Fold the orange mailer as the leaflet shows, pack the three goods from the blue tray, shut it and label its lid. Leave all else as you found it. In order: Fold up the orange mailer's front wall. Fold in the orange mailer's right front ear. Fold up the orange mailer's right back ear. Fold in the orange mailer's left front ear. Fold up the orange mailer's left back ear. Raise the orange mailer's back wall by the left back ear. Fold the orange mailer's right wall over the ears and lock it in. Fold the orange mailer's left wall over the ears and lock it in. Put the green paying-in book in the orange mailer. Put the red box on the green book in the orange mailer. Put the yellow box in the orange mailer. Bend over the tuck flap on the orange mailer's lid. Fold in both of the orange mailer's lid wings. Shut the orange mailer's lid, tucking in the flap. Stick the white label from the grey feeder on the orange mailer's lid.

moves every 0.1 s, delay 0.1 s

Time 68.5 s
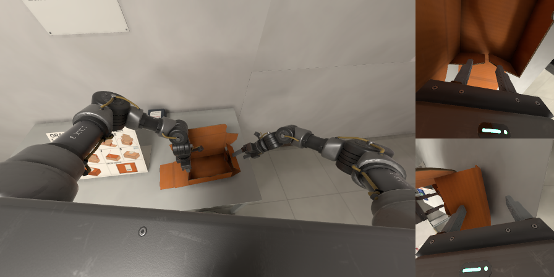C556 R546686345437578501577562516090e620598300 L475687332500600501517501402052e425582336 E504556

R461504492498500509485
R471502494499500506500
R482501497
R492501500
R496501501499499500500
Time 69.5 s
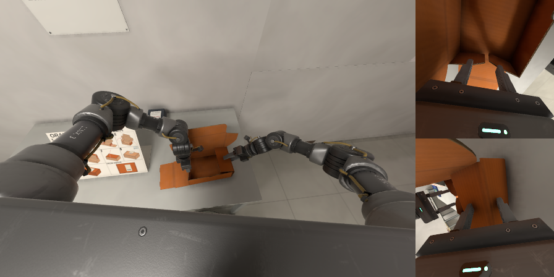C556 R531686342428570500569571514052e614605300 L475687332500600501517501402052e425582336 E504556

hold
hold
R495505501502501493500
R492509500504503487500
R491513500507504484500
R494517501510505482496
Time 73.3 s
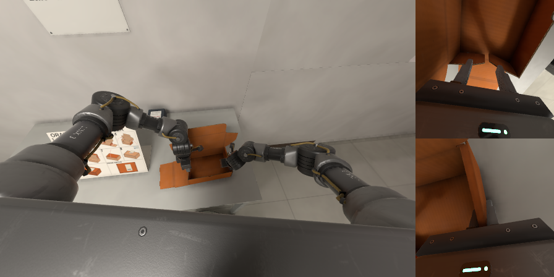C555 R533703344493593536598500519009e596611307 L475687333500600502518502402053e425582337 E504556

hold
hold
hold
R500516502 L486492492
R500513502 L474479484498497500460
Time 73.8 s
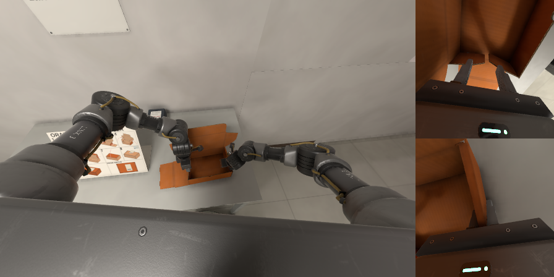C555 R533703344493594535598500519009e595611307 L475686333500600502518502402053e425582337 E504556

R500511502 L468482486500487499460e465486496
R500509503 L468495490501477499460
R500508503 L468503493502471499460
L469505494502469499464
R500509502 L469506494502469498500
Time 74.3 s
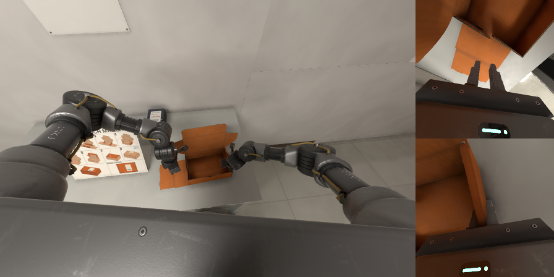C556 R533703343493593535598500519009e596611306 L459681325501600503548502413014e409579333 E504556

L470506494502470498500
L470506493502470498500e468504482
L470506494502469498500e469502481
L469508494502470499500
L470511497502470499500
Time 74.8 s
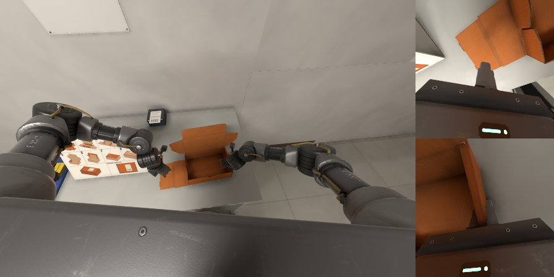C556 R533703343493593535598500519009e596611305 L443684321502600508587503451000e391582323 E504556

L474518501503470498500
L477523505503470498500
L481526507502470498500e491513486
L484526509502471499500
L487525509502479499500
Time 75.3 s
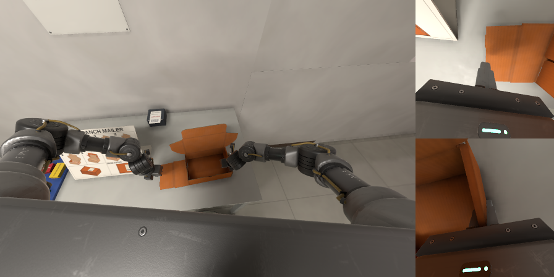C556 R533703343493593535598500519009e596611305 L431694322499599513600501502000e381587314 E504556

L489522508501487499500
L493514505
L498506502500498500500
hold
L501500502
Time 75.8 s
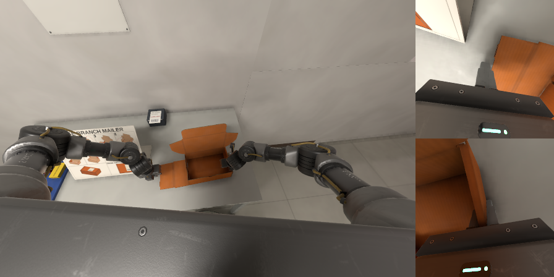C556 R533703343493593535598500519009e596611305 L427701324497599514598500519000e380591310 E504556

hold
L501504503
L502510504
L504512504
L506509504
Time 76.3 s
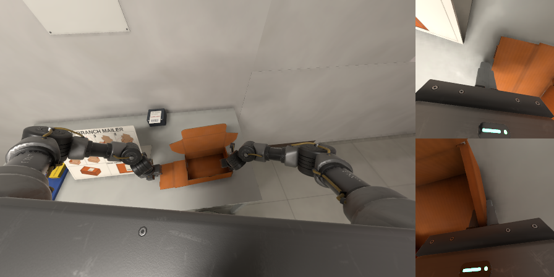C556 R533703343493593535598500519009e596611305 L428703324497599514598500519000e381592310 E504556

L507505504
L508503503
L508503503
hold
L506501503
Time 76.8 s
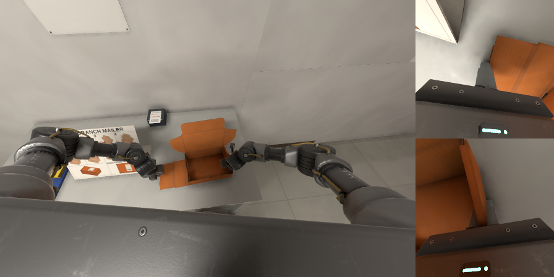C556 R533703344493593536598500519009e596611306 L430705325496599514598501519000e384595312 E504556

L506497503500500497500
L507492503501500495500
R500509501501499501500 L508485503502500491500e483487493
R500509501 L510482503502500488500
L512481503502501486500
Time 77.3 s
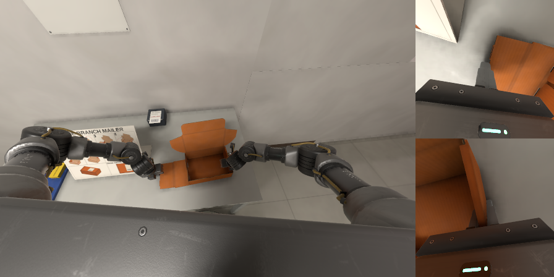C556 R534703343493593536598500519010e597611305 L431701325503599515598494520000e381592310 E504556

L514482504503501486500
L516483505503500486500
L518485505502500488500
L520487505
L511492503500500495500
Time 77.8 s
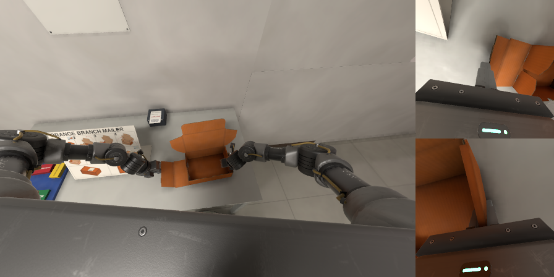C556 R534703344493593536598500519009e597611306 L436692326523596519595474518000e371587304 E504556

L492498499501500495500
L480508495501500493500
L481521493501500492500
L486529493501500492500e496512485
L489532494502500493500e500515488
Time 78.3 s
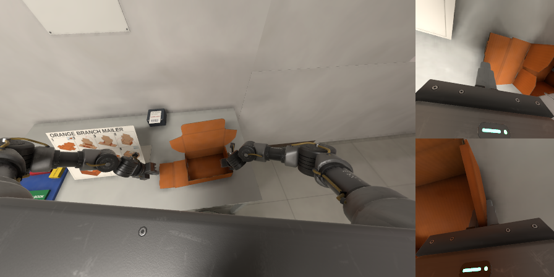C556 R534703344493593536598500519009e597611306 L431696324533592520591464518000e366587297 E504556

L498521497502500495500
L513501501501500497500
L525483506
L528474508
L536473509
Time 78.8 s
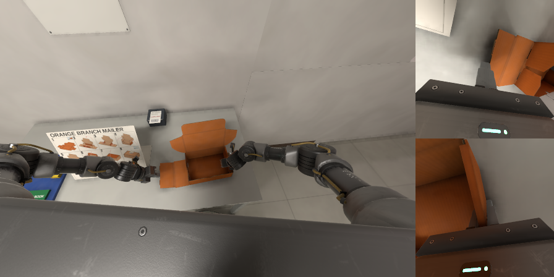C556 R534703344493593536598500519010e597611306 L434698323537590522589459518000e366590294 E504556

L540478510500500498500e512499518
L533482508500500497520
L522487506500500496500
L514490504501500495540
L511491504501500495539
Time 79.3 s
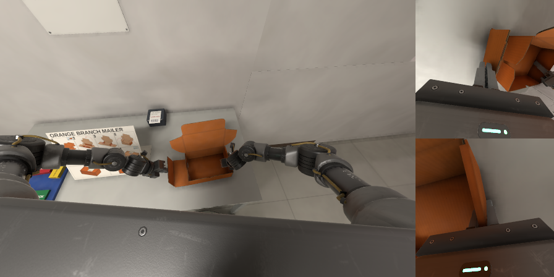C556 R534703344493593536598500519010e596611305 L448688326542588522587454517010e369589300 E504556

L511492504501500495540
L513494504501500494532
L515497504501500493539
L516500505501500492500
L524502506501500491515
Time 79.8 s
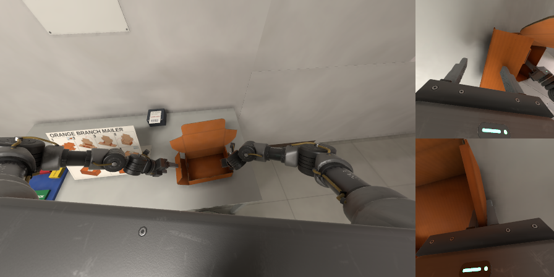C556 R534703344493593536598500519010e596611305 L455685327551583524582445516082e369590299 E504556

L534504508502500491500e515516507
L540505510502500491491e521520510
L540505510502500491500e521520509
L533503508501500492480
L522501506501500495500
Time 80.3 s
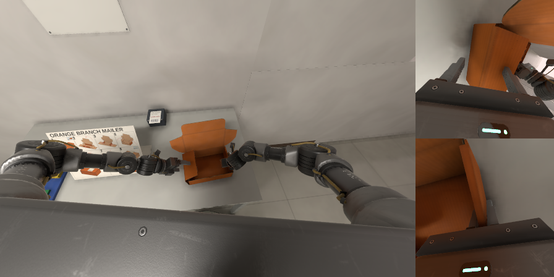C556 R533703344493593535598500519010e596611305 L472686331564572527571431514078e376598302 E504556

L511501503
L505501502
hold
hold
L500502502500500500482
hold
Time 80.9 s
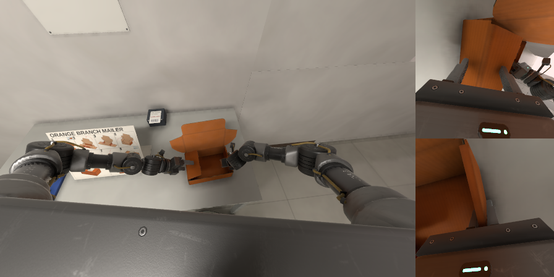C556 R534703344493593535598500519010e596611305 L477685332566570528569429514070e380601303 E504556

hold
L500502501499500501500
hold
hold
hold
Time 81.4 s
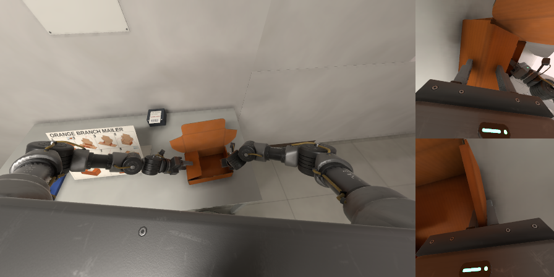C556 R533703344493593535598500519010e596611305 L477685332566570527569429514052e380601303 E504556

hold
L502506503499499507500
L505510505499498514500
L505515506501497520500
L505518506502496521495e531506522
L504519505502496522500e536507523
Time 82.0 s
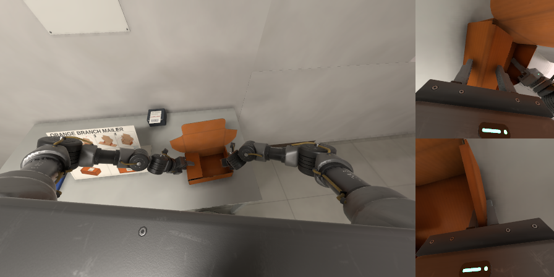C556 R534703344493593535598500519010e596611306 L478689333550581530581444516052e385601308 E504556

L503518504501497522491e540507523
L503516504502497521500e543511518
L503516505502498521492e544520509
L502516504502498521500e544529498
L503515504502499520500e545534490
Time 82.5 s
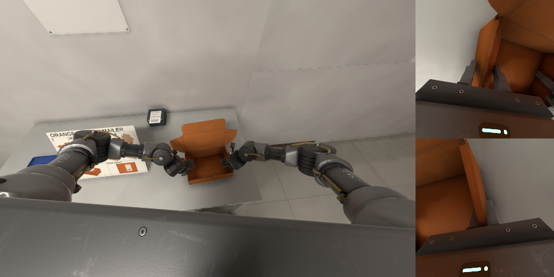C556 R534703344493593535598500519010e596611306 L477696333514593534596479519038e404605317 E504556

L503514503502499516500e538531486
L503512502502500512490e527524486
L502508502501500506500e513515489
L503505501500500501490e502508492
L501504501500500499490e495505493
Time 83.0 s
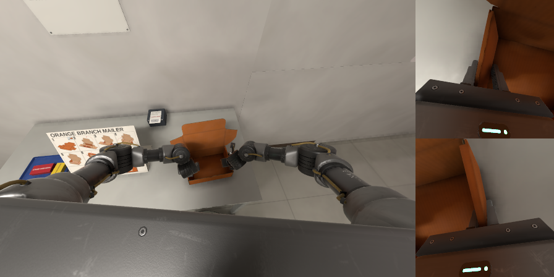C556 R534703344493593535598500519010e596611306 L476700334492593537598501519028e420619312 E504556

L500503501500500499490e495505493
L498503500500500499490e493505493
L495502500500500500490e493504493
L495501500499500500490
L498501500499500500491
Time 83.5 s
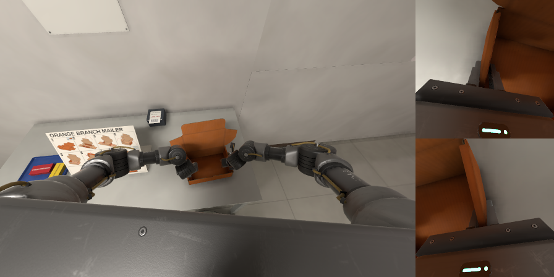C556 R534703344493593535598500519010e596611305 L474700333493592537598500519017e416621308 E504556

L499501501500500500491
L500501501500500500493
L501501502500500500494
L502501502500500500495
L502501502499500500495
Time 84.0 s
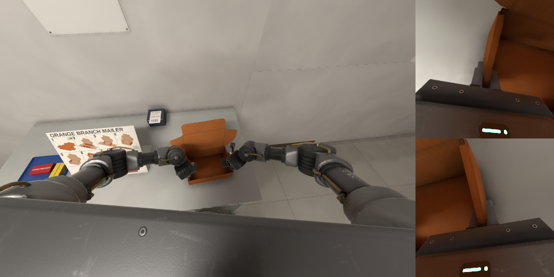C556 R534703344493593535598500519010e596611305 L474700333493593537598500519009e415621307 E504556

L502501502499500500495
hold
hold
hold
L502502502500500500506
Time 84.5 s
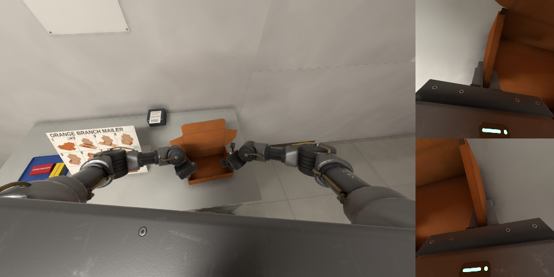C556 R534703344493593535598500519010e596611306 L473700333492593537598500519008e415621307 E504556

L502505502e499503496
L502509502e498504494
L502514502e499504496
L502517501499500499500
L502518501
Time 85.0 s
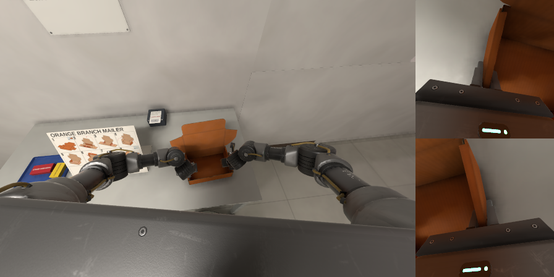C556 R534703344493593535598500519010e596611306 L474702334492592537598501519009e415622306 E504556

L502519502
L502519502501500500506
hold
hold
R500503504499500500500 L500502504499500500500
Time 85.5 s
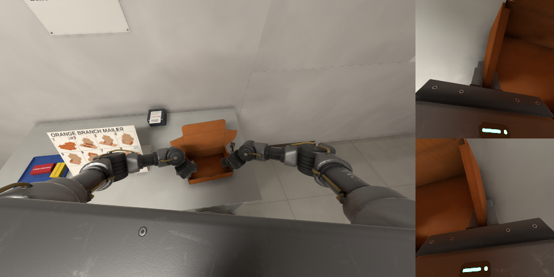C555 R534703345493593535598500519010e596611307 L474703334493594535598500520010e415623306 E504556

hold
hold
R500503500
hold
R499503500501500500500 L500505501502500500509
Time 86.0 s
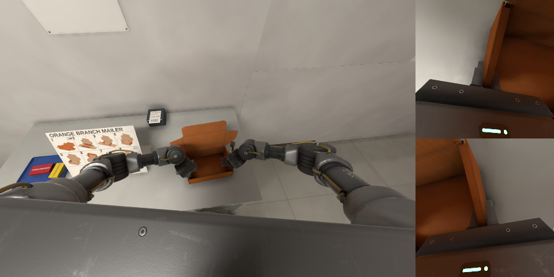C556 R534702344493594534598500519009e596610306 L474703333493594533598500520009e415623305 E504556

L500509501
R500503499 L500512501
hold
R499503500
hold
hold
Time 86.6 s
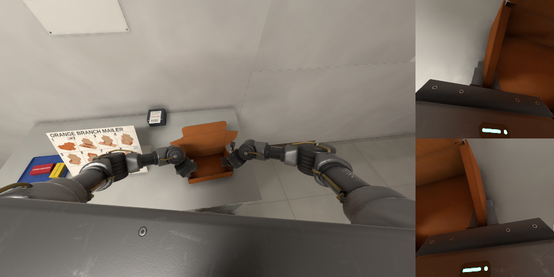C556 R534703345493594534598500519009e595610306 L474703334494595532598500519010e414623305 E504556

R500498504500500500506 L500504501502499501506
R499493505 L498498500e497507490
R493492501501501500500 L493496498503501501500e490505488
R485495491500503500500 L484497494503503501500e480498492
R475498480500505501500 L473499488501505501500e470491495
R467499475499506501500 L465500485501506501500e462486494
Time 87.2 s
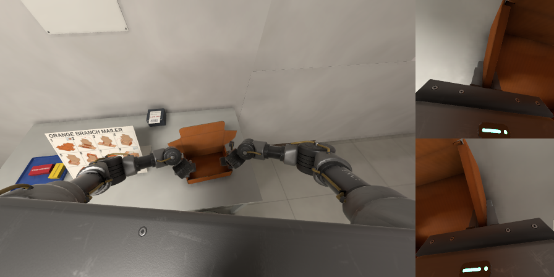C556 R531700343494593535598499518010e594610305 L471702331494594534598500519009e410624300 E504556

R464499473499506500500 L462501484500506501500e459482494
R463499473499506500500 L462501484500506501500
R464500472499506501500 L462501485500506501500
R464500472500506501500 L463501485501506501500
R463500471500506501500e463517486 L463501485501506501500
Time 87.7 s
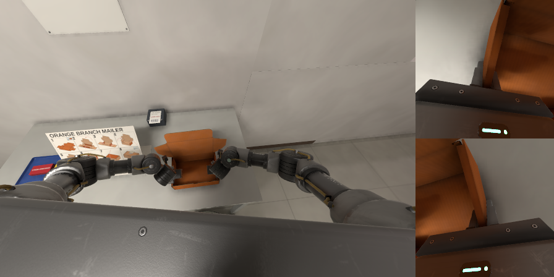C556 R514700330498593535600499508010e580619301 L453702324497594534600499509009e390615297 E504556

R465499473500506501500e463514486 L464501485501506501500
R470499478499505501500 L470501488500505501500
R478499484499504501500 L478501491500504502500
R489500492 L489501496
R497500497500501501500
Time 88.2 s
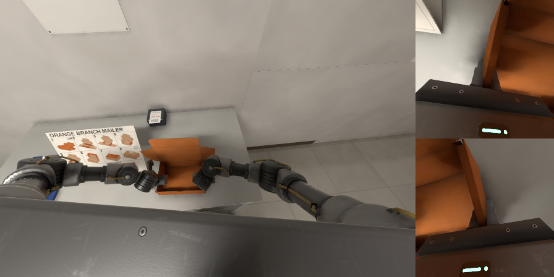C556 R498700319501593536600499500009e563626295 L437702318501594534600499500010e375606291 E504556

hold
hold
hold
R499502500
R500505500500501501511 L499501499500500501511
